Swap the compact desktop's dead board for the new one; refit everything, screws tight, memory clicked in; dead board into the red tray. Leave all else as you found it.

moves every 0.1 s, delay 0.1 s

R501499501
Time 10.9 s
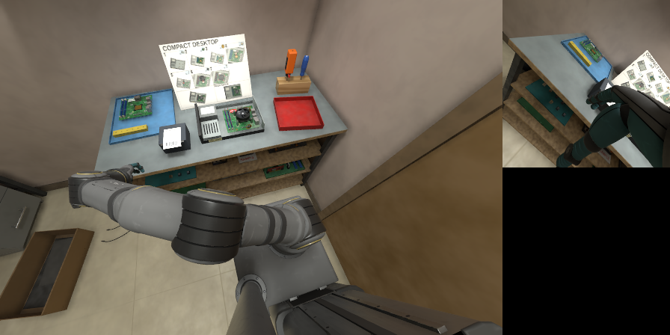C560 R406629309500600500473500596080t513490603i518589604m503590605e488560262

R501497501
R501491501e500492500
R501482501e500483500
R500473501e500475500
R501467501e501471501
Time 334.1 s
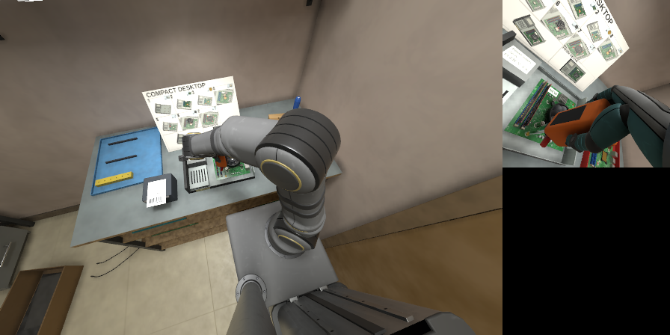C560 R466633345517598498505501600037t515513605i518562606m503563606e513541284

R501504501
hold
hold
hold
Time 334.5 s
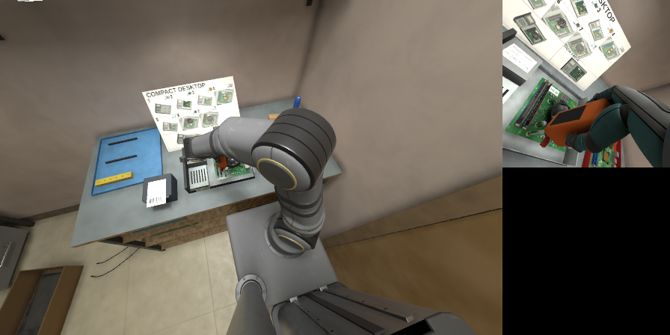C560 R466635345517598498505501600037t515513605i518562606m503563606e512541284

R501501500t502526493i500483495m500491497
R501503500t502527492i500482495
R501504500t502528492
hold
R501504501
R501505501
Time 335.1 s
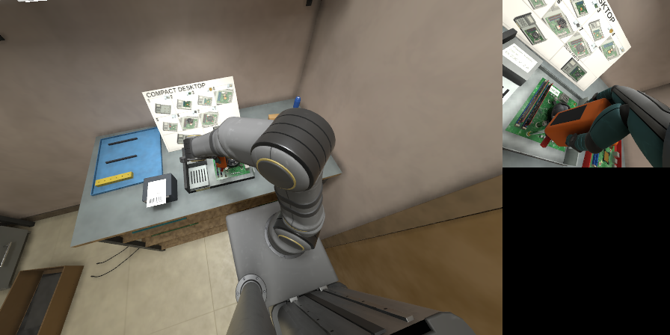C560 R466635345517599498505501600036t515514604i519562605m503563605e512541285

hold
hold
hold
hold
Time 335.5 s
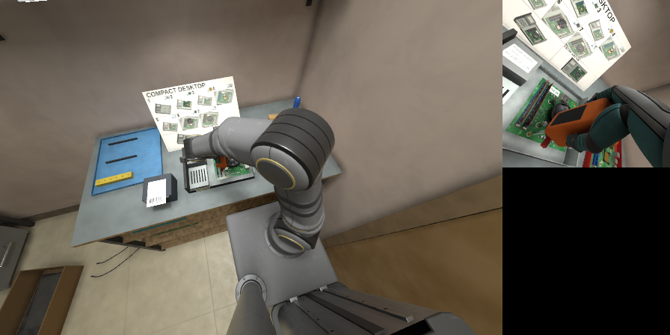C560 R466635346517599498505501600036t514514604i519562605m503563605e511541285

hold
hold
R501505500
hold
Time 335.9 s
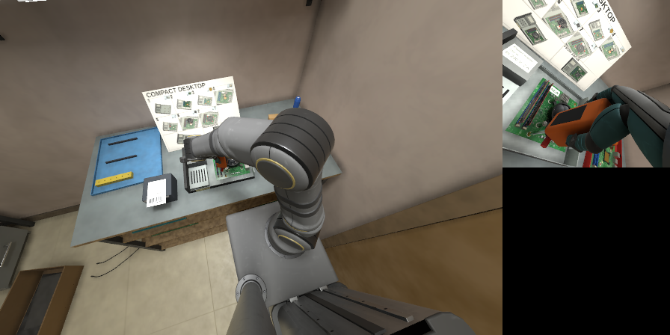C560 R466635346517599498505501600036t514514604i519562605m503563605e511541285

hold
hold
Rt504528492i498482495
hold
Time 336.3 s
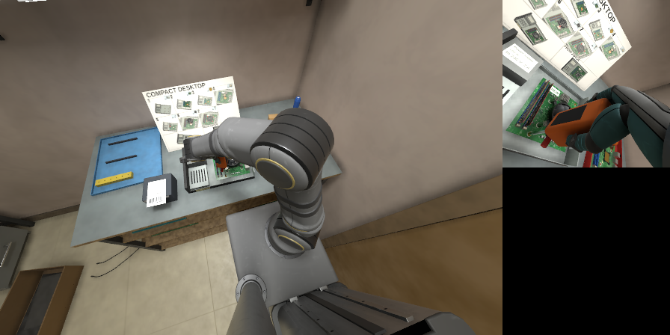C560 R466636345517599498505501600036t514514604i519562605m503563605e511541285

R502505501
hold
hold
R501505501
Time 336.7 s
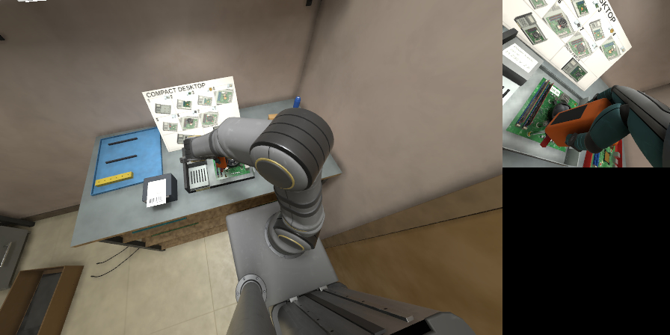C560 R466636345517599498505501600036t515514604i517562605m503563605e511541285

hold
hold
hold
hold
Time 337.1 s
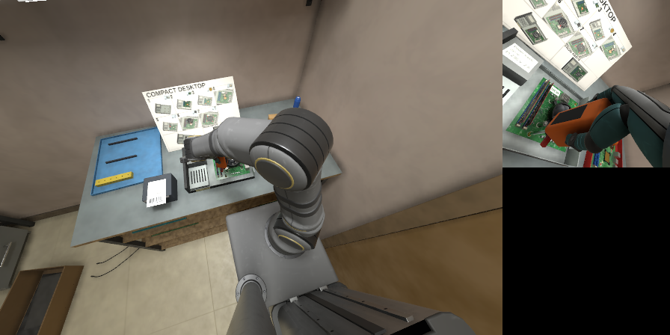C560 R466636346517599498505501600036t516514604i517562605m503563605e511541285

R501505500
Rt501527492
hold
R502505501
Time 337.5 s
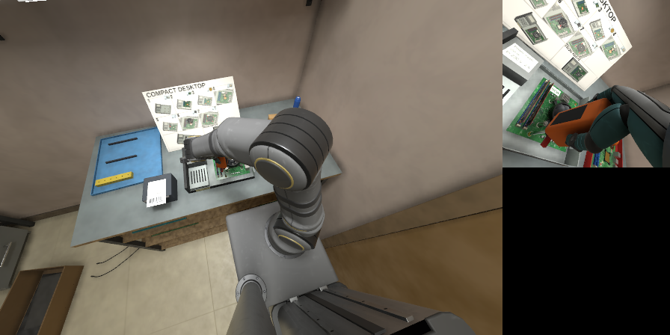C560 R466636345517599498505501600036t514514604i517562605m503563605e511541285

Rt507528493
R503505501
Rt513528493m500488498
R503505500t517528493i499485496
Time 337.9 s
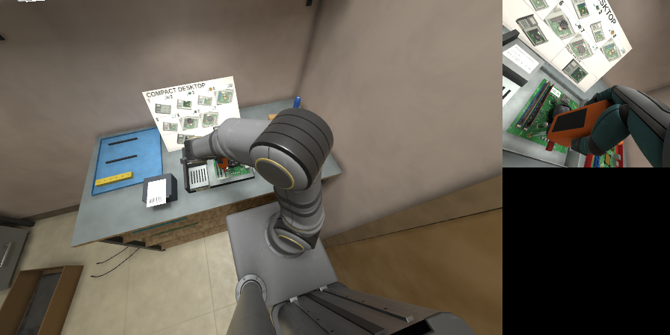C560 R466636346516599500504500600036t504514603i518560605m504566605e511541285

R503506500t519529493m499487498
hold
R502506500t520529492m498487497
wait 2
R502498500498502500500
R502492500498500500500
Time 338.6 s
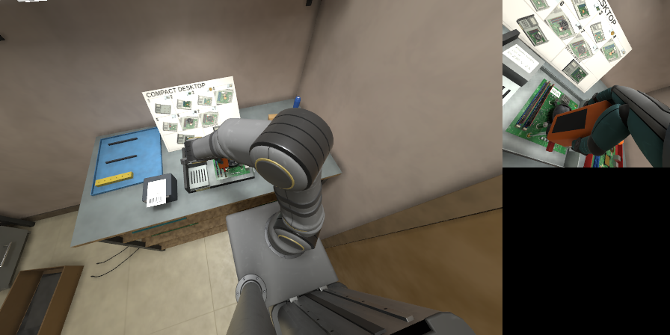C560 R466636346517599500503500600036t505514604i519560605m504565605e511541285

R502491500498494500500
R501490500499488500500t519530491i498484495
R500490500499484500500
R500490500499483501500t505528493i498484496m500488497
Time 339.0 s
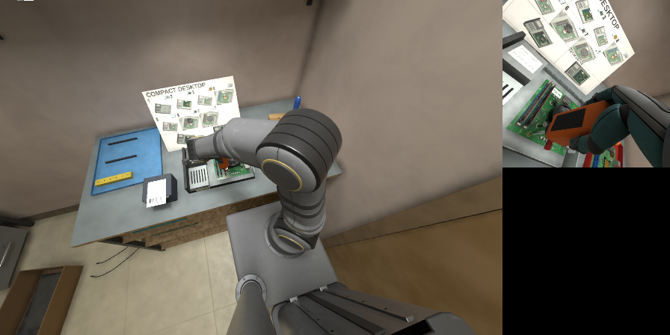C560 R467635345517598500495501600037t509513604i519561605m504565606e514540283

R500490500499485501500
R500489500500488501500
hold
R501498500500496500500
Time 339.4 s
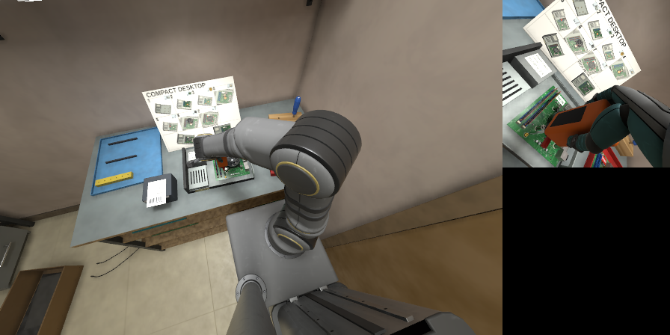C560 R466633345516599503476501597036t512514605i518562605m503564606e518539281

hold
R501500501500500500500
hold
hold
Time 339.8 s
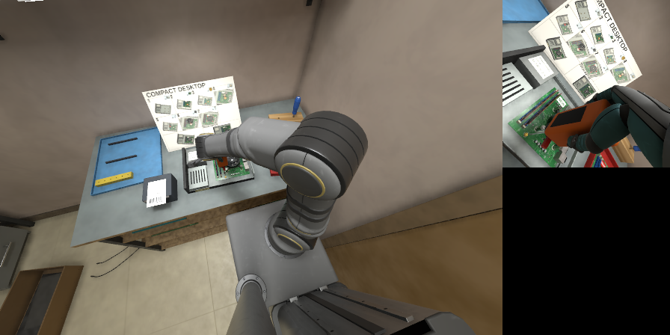C560 R466633345516599504473501596036t512513605i518562605m503564606e519539281

R500499500
hold
hold
R501485501t503527493
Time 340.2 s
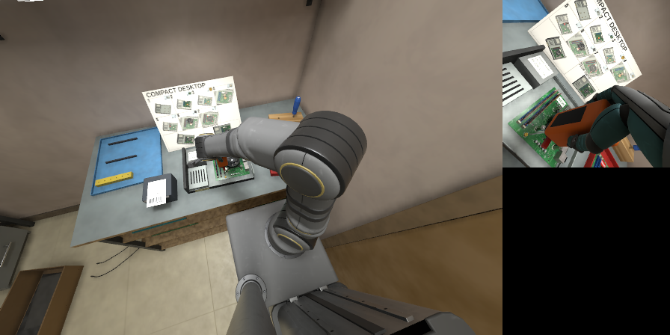C560 R466633345516599504473501596036t512513605i518562605m503564606e519539281

R501472504t503525494i499484496m500490497
R499464517
R498465534499501500500t502523494i499485496m500491497
R496473551500502500500i500486497
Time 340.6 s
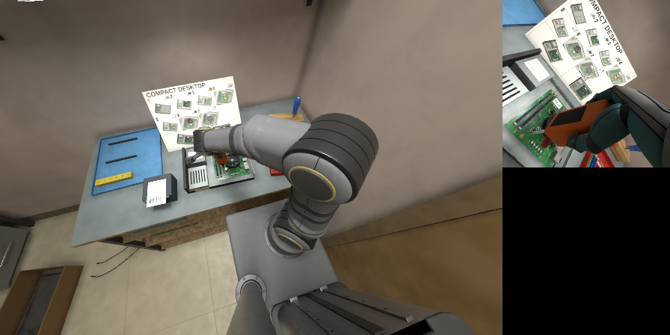C560 R466626347516599504473501596037t513513605i518562605m503563606e522539280

R495480561500503500500t501522495m501492498
R497485566501503500500
R502487567501503500500
R514487565501503500500
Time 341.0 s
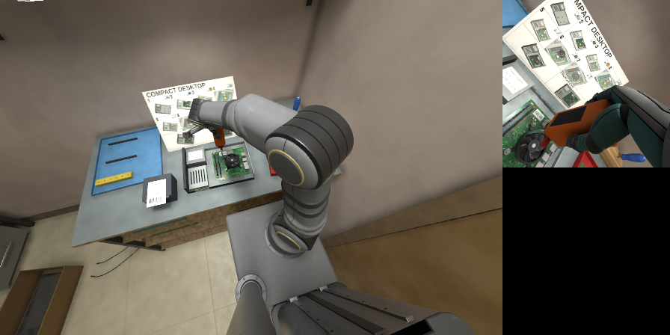C560 R464618365517599503476502597037t513513604i518562605m503563606e515541286

R527486559501503500500
R542485547501503500500
R554485535501503500500
R563487524501504500500
